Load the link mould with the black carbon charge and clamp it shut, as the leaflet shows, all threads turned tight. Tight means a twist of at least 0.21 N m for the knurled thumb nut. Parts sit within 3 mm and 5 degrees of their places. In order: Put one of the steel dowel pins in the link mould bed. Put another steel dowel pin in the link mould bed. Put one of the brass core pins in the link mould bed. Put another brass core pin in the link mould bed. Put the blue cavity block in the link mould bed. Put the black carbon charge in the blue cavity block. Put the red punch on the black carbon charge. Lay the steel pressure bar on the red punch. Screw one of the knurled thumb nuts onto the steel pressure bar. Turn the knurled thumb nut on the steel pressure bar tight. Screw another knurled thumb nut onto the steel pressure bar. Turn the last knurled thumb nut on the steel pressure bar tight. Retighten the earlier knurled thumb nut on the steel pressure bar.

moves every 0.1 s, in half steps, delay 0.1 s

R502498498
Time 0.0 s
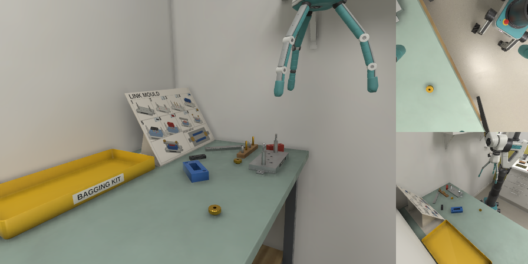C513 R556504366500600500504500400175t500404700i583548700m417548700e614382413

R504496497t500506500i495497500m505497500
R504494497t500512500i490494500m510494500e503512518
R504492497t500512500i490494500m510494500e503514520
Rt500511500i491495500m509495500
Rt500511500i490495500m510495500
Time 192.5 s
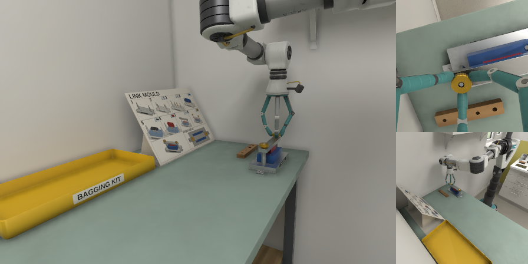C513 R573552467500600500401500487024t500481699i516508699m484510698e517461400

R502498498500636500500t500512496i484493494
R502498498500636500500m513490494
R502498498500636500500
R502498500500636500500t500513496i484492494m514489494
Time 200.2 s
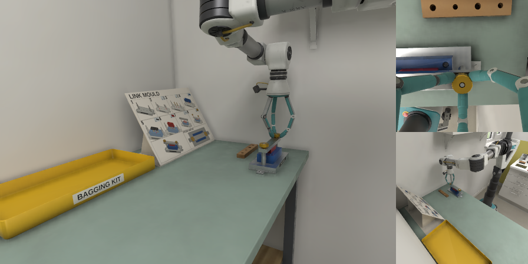C513 R573552467500600500593500537022t500483698i516508699m486510698e517458401

R504496499500548500500i463481481m533478482
R504496499500550500500
R504496499500550500500
R504496499500548502500
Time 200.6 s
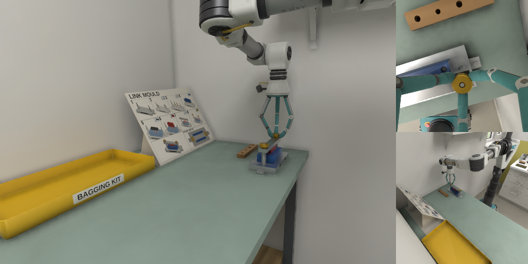C513 R573552467500600500599500513022t500483698i516508699m486510698e517458401

R504496499500548502500i463481482m533477483
R504496499500548500500
R504496499500548500500
R504496499500548500500
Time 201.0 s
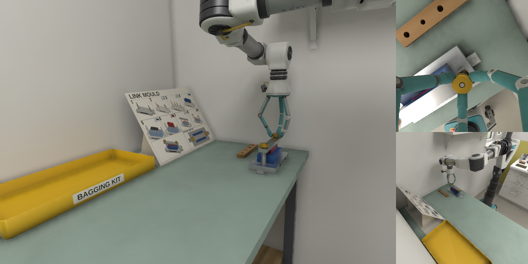C513 R573552467500600500599500484022t500483698i516509699m485509698e517457401

R504496499500550500500
R504496499500550500500t500525491i467482484m530480485
R504496499500548500500t500527489i463480481m534478482
R504496499500548500500
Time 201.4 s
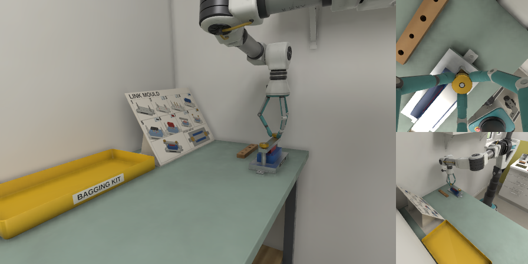C513 R573552467500600500589500455023t500483698i515509699m485509699e517457401

R504496499500548500500
R504496499500548500500i464480482
R504496499500548500500
R504496499500548502500
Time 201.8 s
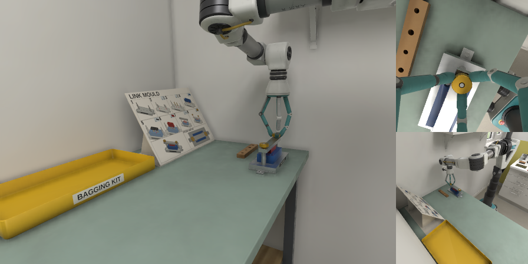C513 R573552467500600500573500431022t500482698i515509699m485509698e517456401

R504496499500548502500
R504496499500548500500
R504496499500548500500
R502496500500548500500
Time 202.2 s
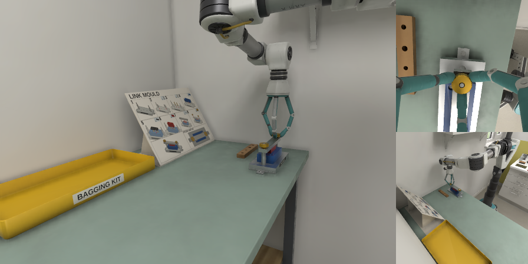C513 R573552467499600500550500413022t500482698i515509699m485509698e517456401

R504496497500548500500
R504496499500550500500
R504496499500548500500
R504496499500548500500
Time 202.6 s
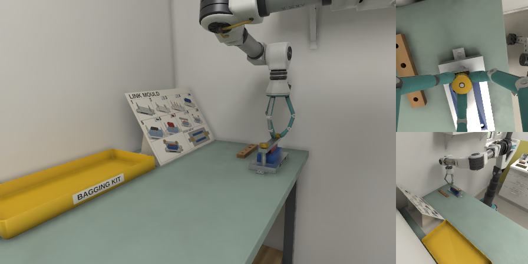C513 R573552467500600500519500402022t500482698i515509699m485509698e518456401

R504496497500548500500
R504496497500548500500
R504496497500546500500
R504496499500532500500
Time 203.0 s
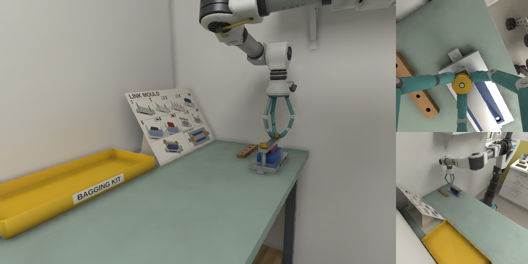C513 R573552467500600500493500400022t500482698i515509699m485509698e517455401

hold
hold
hold
Rt500520493i472484487m527483488
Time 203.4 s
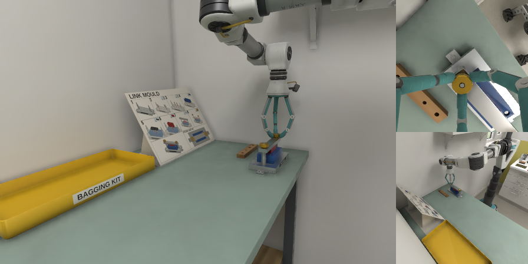C513 R573552467500600500479500402022t500483698i515509699m485509699e518455402

R504496497500490500500t500507498i490494497m509494497
R504496497500456500500t500499500i501500500m499500500
R504496497502414500500t500499500i501501500m499500500e500508498
R502496498502386500500t500499500i502500500m500501500
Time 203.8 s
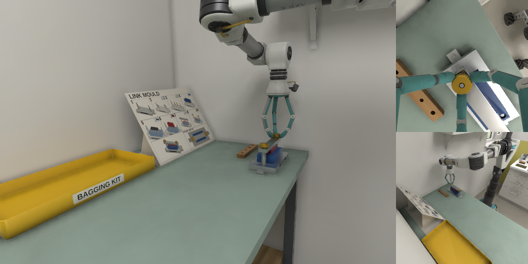C513 R573552467500600500493500400026t500481698i516510699m482509699e518455402

R502498498500374500500t500498500i502500500m500502500
R502498498500370500500i502501500
R502498500500370502500
R502498500500370502500
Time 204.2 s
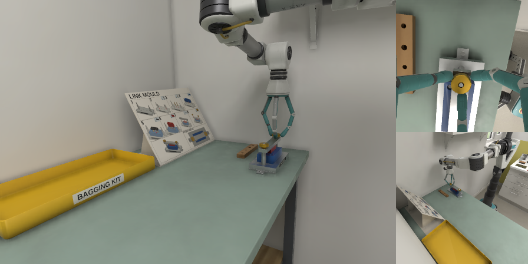C513 R573552467500600500563500422030t500478698i518511699m481511699e517456401

R502498500500370500500i501500500m499500500e500512500
R502498498500370500500t500499500i502501500m498501500
R502498498500370500500
R502498498500370500500t500499501
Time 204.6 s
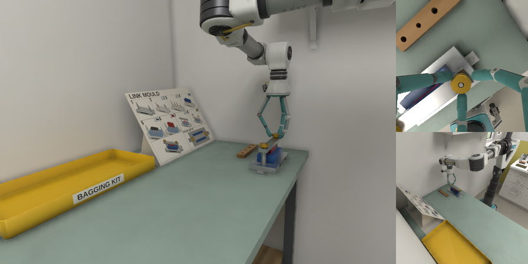C513 R573552467500600500599500489033t500478698i520512699m480512699e517457401

R502496500500376500500t500499501
R502496500500412500500t500498501i501500500m499500500
hold
hold
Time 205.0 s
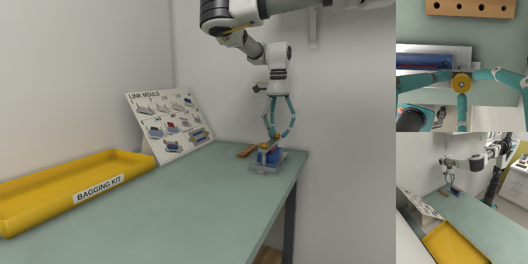C513 R573552467500600500585500552035t500476699i521512699m479512699e517458401

hold
hold
R502498498500502502500t500503500i498499500m502499500
Rt500505500i496498500m504498500
R502498498502504502500t500505500
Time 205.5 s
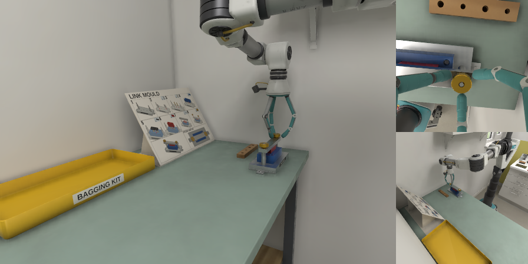C513 R573552467500600500584500554034t500477700i521512699m479512699e517458401

Rt500505500i496498500m504498500
R502498498500504500500t500501500i496498500m504498500
R502498500500504500500i500500501m501500500
R504498499500504500500t500511496i487492495m513492495
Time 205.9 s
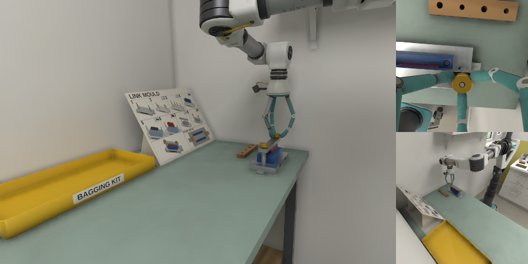C513 R573552467499600500585500552027t500480700i518510700m483510700e517458401

R502498500500506500500t500523491i473484488m526485488
R502498498500514500500t500527489i468482484m531482485
R502498498500524500500t500526490i469482485m531482485
R504496499500536500500i469481485m532481485
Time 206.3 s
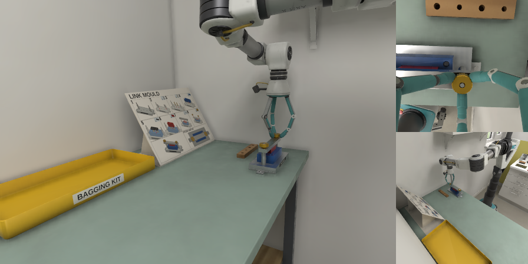C513 R573552467499600500588500547023t500483698i515509699m484510699e517458401

R504496499500542500500t500526490i468481484m532480484
R504496499500546500500i466481483m532479484
R504496499500548500500t500527490
R504496499500548500500t500528489i464480482m534478483
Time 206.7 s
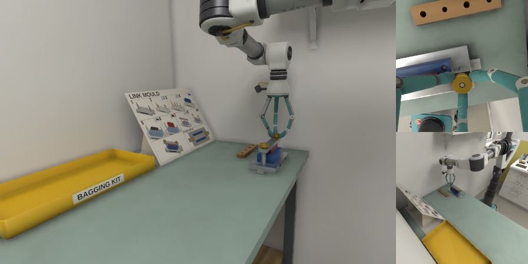C513 R573552467500600500597500524023t500483698i516509699m485510698e517458400

R504496499500548500500
R504496499500548502500m534477482
R504496497500550502500
R504496497500550500500
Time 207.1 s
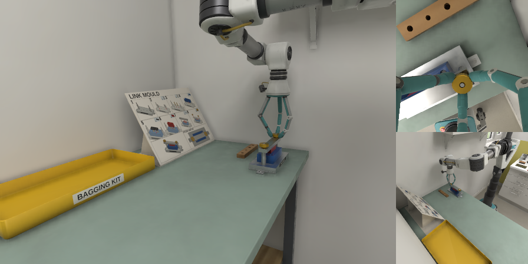C513 R573552467499600501600501491023t500483698i516509699m485509698e517457401

R504496497500548500500
R504496497498548500500
R504496499500548500500
R504496499500548500500
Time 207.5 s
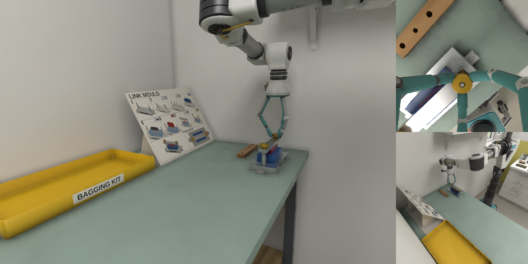C513 R573552467500600500594501466023t500482698i516508699m485509698e517457401

R504496497500548500500i463481481
R504496497500548500500
R504496497500548502500
R504496497500548502500
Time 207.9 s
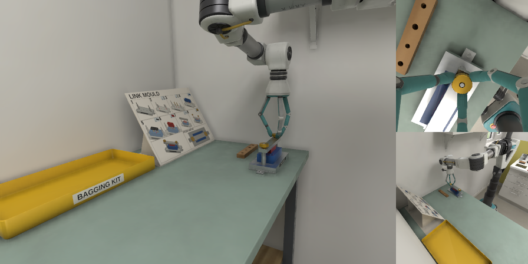C513 R573552467500600500580500440022t500482698i515509699m485509698e517456401

R504496497500548500500
R504496497498548500500
R502496498500548500500
R502496498500548500500
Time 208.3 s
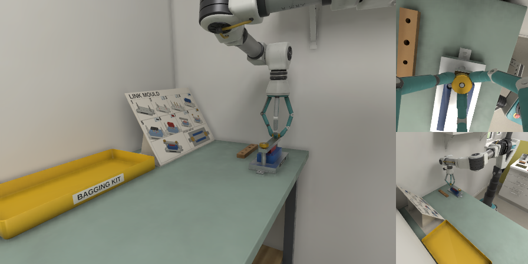C513 R573552467500600500559500419022t500482698i515509698m485509699e517456401

R502496498500548500500
R502496498500548500500
R504496497500548502500
R504496497500548502500e500504502
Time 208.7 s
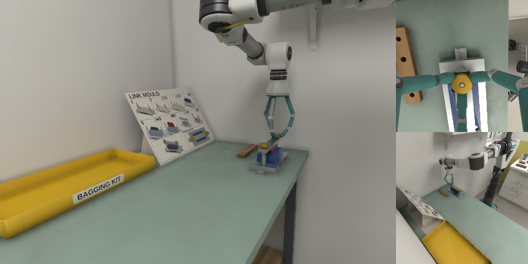C513 R573552467500600500530501405022t500483698i515509699m484509699e517455401

R502496498500548500500
R502496498500548500500
R502496498500548500500
R502496498500550500500
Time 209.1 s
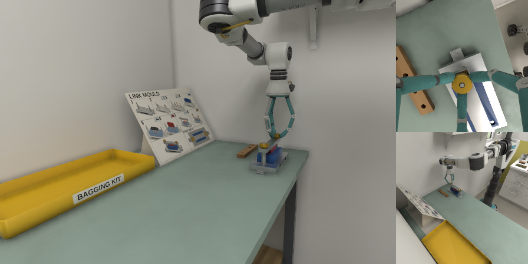C513 R573552467500600501501501400022t500483698i515509699m485509699e517456401

R502496498498546500500
R502496498500532500500t500528490i465479482m534477482
hold
hold
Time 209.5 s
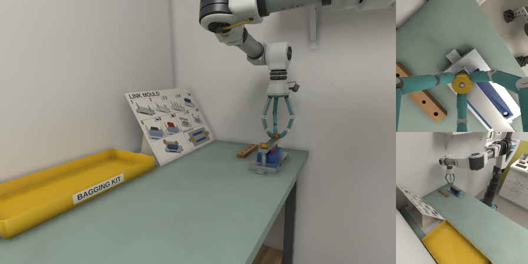C513 R573552467500600500480500402022t500483698i515509699m484509699e517456401

hold
Rt500521493i472485488m526483488
R502496498500490500500t500507498i490495497m509494497
R502496498500454500500t500499500i501500500m499500500
R502496498500412500500t500499500i501501500m499501500
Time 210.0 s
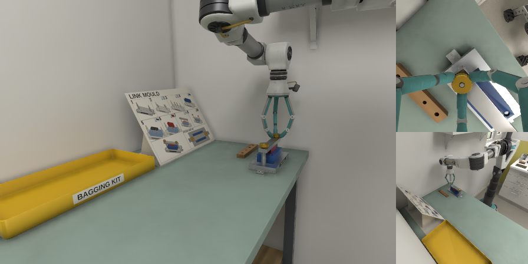C513 R573552467500600501483501402024t500481699i516509699m484509699e517456401

R502496498500382500500t500499500i502500500m499501500
R502496498500368500500t500499500i502500500m499502500
R502498500500364500500t500498500i502500500m498502500e503512504
R502498500500364500500
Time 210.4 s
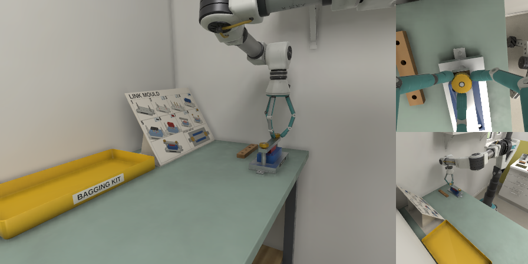C513 R573552467500600500540500408029t500479699i518510699m482510699e517456401

R502498500500364500500m499500500
R502498498502364500500t500499500i501501500m499500500
R504498497500364500500t500499500i502501500m499501500
R504498497500364500500t500498500
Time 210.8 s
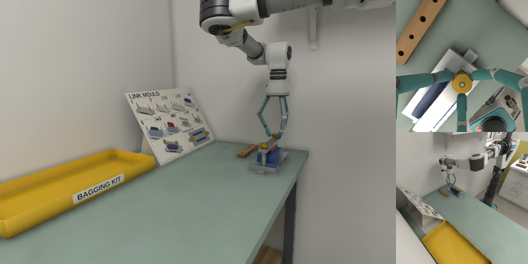C513 R573552467500600500594500467032t500477699i520511699m480511699e517457400

R504498499500364500500i501501500m499501500
R502498500500364502500
R502496500500364500500
R502496498502364500500
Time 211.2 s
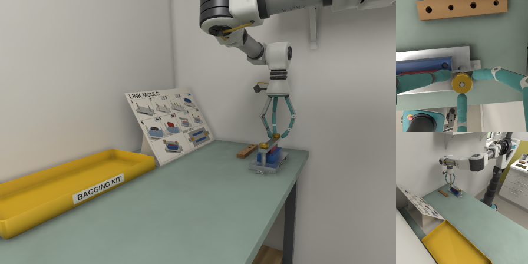C513 R573552467500600500589500547036t500475699i521512699m479512699e517458401

R502498498502364500500e500512498
R502498498500364500500
R502498500500364500500
R502498500500364500500
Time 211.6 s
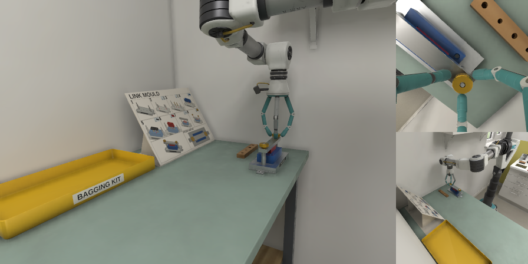C513 R573552467500600500526500596036t500475699i521512699m479512699e517459400

R504498499502364500500
R504496499502372500500
R502496498500410500500
R502498498500454500500
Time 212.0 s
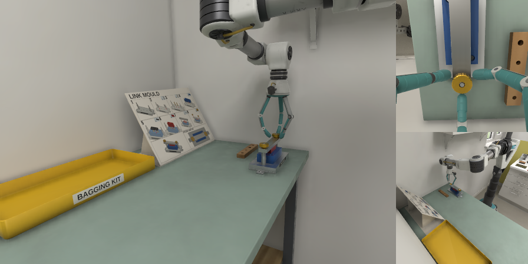C513 R573552467499600501441499581036t500475699i521512699m479512699e517460400

hold
hold
hold
R502496500t500502500i498499500m502499500
R502496500498502498500t500504500i496498500m504498500
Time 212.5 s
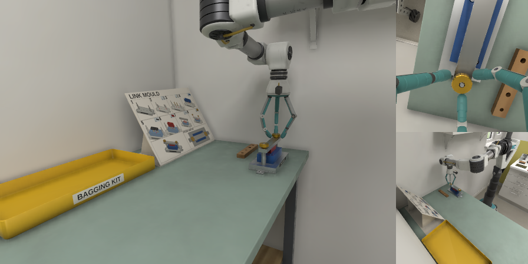C513 R573552467499600501432499573036t500475699i521512699m479512699e517460400

R502496500498504498500
R502498500498512500500t500501500
R502498500500548500500t500506498i491495497m508495497
R502498498500592500500t500512496i484491494m515491494
